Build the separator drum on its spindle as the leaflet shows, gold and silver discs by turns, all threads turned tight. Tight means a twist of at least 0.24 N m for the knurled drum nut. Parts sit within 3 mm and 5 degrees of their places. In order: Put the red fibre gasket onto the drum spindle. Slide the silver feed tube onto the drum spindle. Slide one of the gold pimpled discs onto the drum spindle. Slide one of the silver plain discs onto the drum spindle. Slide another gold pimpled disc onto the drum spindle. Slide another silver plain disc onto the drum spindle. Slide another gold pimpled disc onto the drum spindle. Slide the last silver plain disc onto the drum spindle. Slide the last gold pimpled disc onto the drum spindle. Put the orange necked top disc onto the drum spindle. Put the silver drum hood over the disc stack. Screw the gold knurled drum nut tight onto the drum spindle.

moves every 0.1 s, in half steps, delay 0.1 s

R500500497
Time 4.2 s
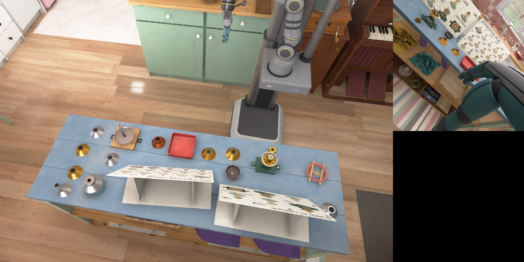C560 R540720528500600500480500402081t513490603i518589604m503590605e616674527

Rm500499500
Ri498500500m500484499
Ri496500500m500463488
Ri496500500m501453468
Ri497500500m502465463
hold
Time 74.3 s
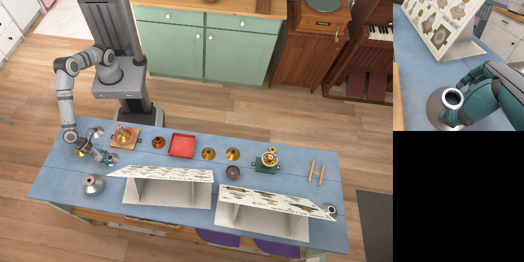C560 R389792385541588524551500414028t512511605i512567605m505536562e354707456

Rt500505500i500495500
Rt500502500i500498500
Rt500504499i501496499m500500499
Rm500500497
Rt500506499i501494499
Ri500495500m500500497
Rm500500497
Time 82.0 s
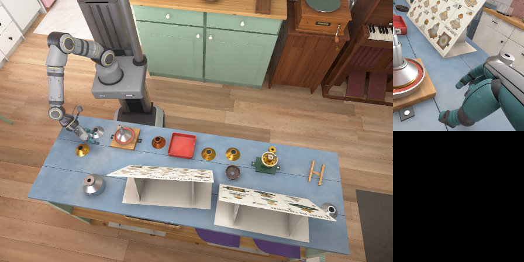C560 R367778405543588518539500408030t513510604i513568605m505536562e350688475

R356522500500550500500
R378520499500542500500
R403516499500534500500
R440510498
R467506496
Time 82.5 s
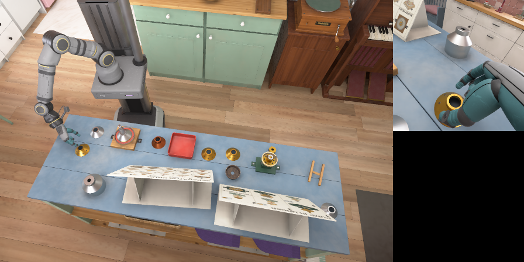C560 R345781405547588506514500401030t513510604i513568605m505536562e344690477

hold
hold
hold
hold
R508518486
R516532474
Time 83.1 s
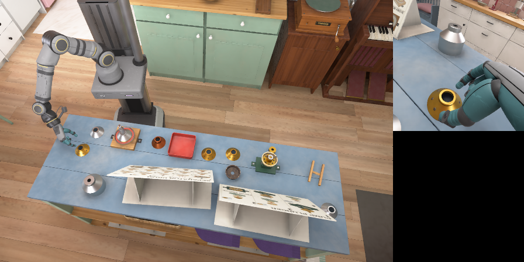C560 R344781405547588505512500401030t513510604i513568605m505536562e344690477

R522546464
R519552464500502503500
R514552473
R508546483
R503534490
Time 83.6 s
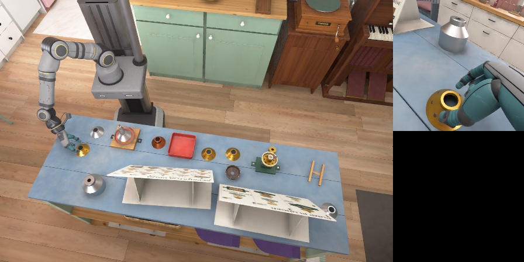C560 R347789400546589505511500401030t513510604i513568605m505536562e342695473

R501520496500500500500
hold
R500506497t500503500i500497500
Rt500505500i500495500
Rt500505500i500495500
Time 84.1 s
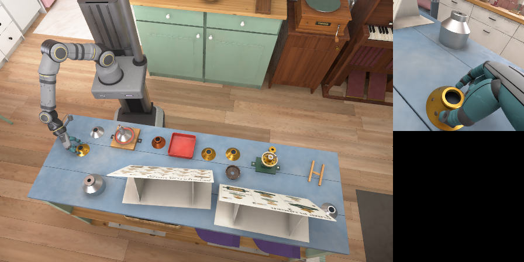C560 R347792399546589505511500401027t513512605i513566605m505536562e341697471

Rt500505500i500498500
Rt500503500i500497500
Rt500506499i500493499m500500498
Rm500500497
Rt500507499i501492499
Rt500507499m500500497
hold
Rm500500497
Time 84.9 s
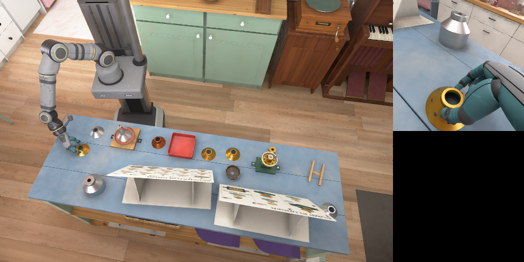C560 R347792399546589505511500401022t513516604i513563605m505537558e341697471

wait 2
R501492498m500501498
R508476499500498500500
R529456505500490500500
R552438511500482500500
R579424520500472500500t500504500i500497500m500500501
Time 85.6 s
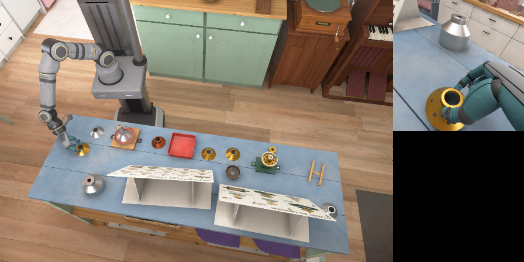C560 R348789400546589505512500401021t513516604i513561605m505537555e342695472

R598414525501466498500
R608410528501462498500m500499502
R614406530501460498500t500505499i500494499
R617406530501460498500t500506499
R616404532501460498500t501507499i501493499m500500499
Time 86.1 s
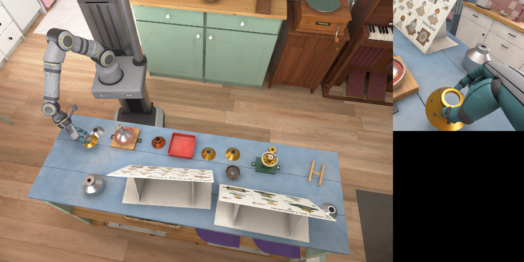C560 R365773405544589514531500405020t513517604i513562605m505537556e352685478

R617406530501460498500i501492499
R619408531501460498500m500501498
R624424531501460498500
R625444529501462498500
R615482523501466498500
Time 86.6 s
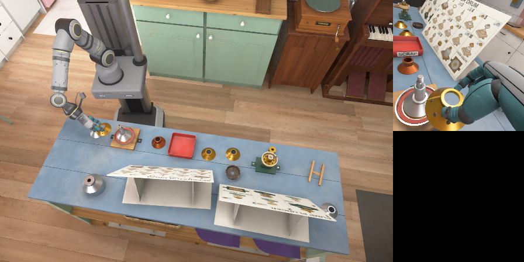C560 R389755412539588526556500417020t513517604i513561606m505537555e363678486

R591514517501474498500
R559542509
R533554504500492500500t500505499i500495499
R514544501500496500500i500496499m500500501
Rm500499502
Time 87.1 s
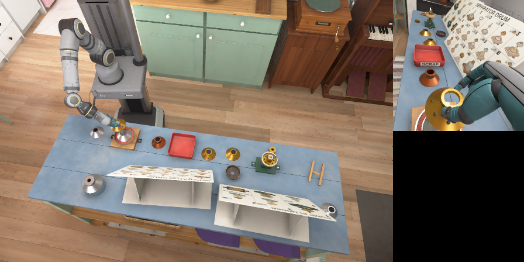C560 R403758415535588532567500426020t513517604i513561605m505538554e364680483

R500514497
hold
hold
hold
R499516494
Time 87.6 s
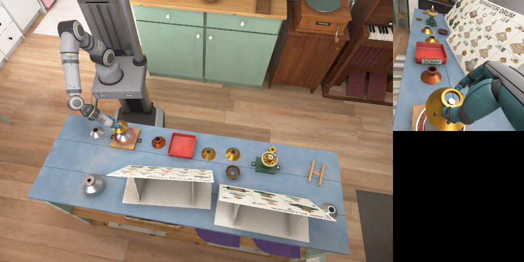C560 R404760415535588532568500426020t513517604i512562605m505537556e364680482

R498528493
R498542493
R498546493
R498544496
R500540497
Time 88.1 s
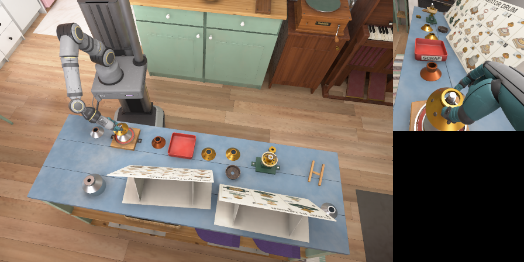C560 R404766415535588532568500426020t513517604i512562605m505537556e363682479

R500540497
R500544497
R500550497
R500554497
R500550497
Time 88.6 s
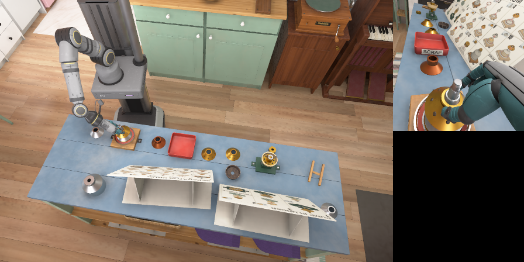C560 R404773415535588532568500426020t513517604i512562605m505537556e361684476

R500540497
R500526497
hold
hold
hold
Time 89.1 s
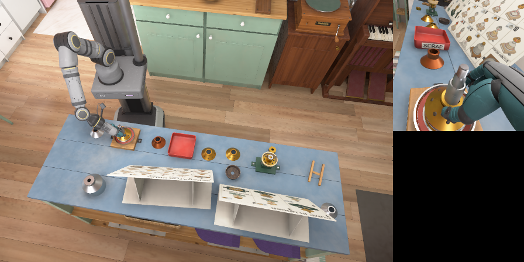C560 R404779415535588532568500426020t513517604i512562605m505537556e359687472

hold
Rt500502500i501498500
R498502496t500499500i500499500
Ri500501500
Rt500498500i500502500
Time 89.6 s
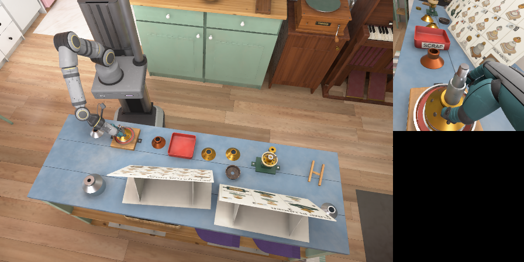C560 R404779415535588532568500426022t513515604i513562605m505537556e359687472

Rt500498500i500503500
Rt500497500i500503500
Rt500497500i500504500m500500502
Rt500497500m500500504
Rm500500504
Rm500500504
hold
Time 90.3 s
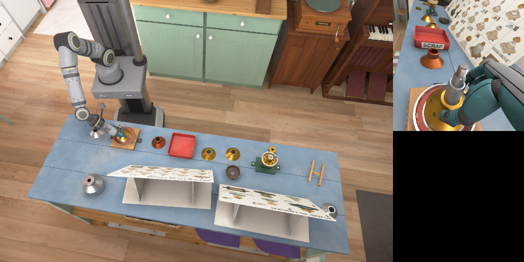C560 R404779415535588532568500426028t512511604i513567605m505536560e359687472

hold
R498494496
R497480495
R495456493
R492428491
R489408488t500499500i500501500
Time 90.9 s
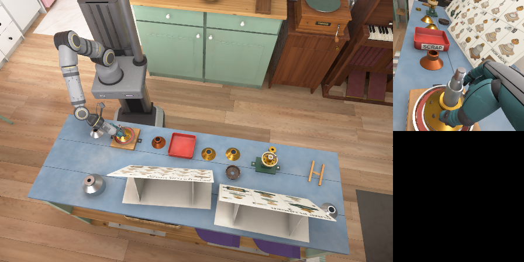C560 R403775414535588532568500426028t512511604i513568605m505536562e361685475

R487396487
R489402488
R492418491
R495444493
R498468496
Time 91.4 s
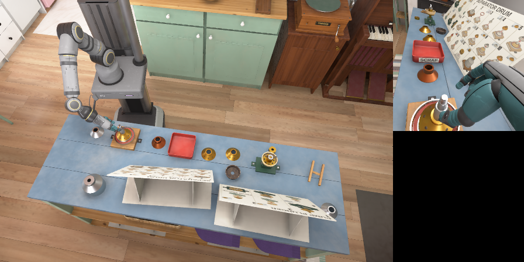C560 R401758413535588531568500426030t512510604i513568605m505536562e364680482

hold
hold
hold
hold
hold
B500502500
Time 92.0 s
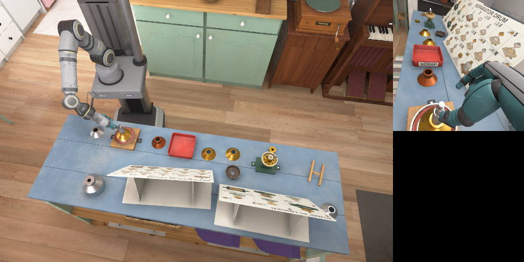C560 R401755413535588532568500426030t512510604i513568605m505536562e364680483

B501507500
B502513500
B503520499
B504525499
B505531499
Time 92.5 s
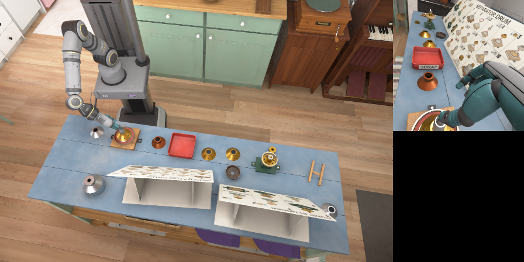C560 R408755412535588532568500426030t512510604i513568605m505536562e371680482

B505536499
B506541499
B507545499
B508550499
B508555498
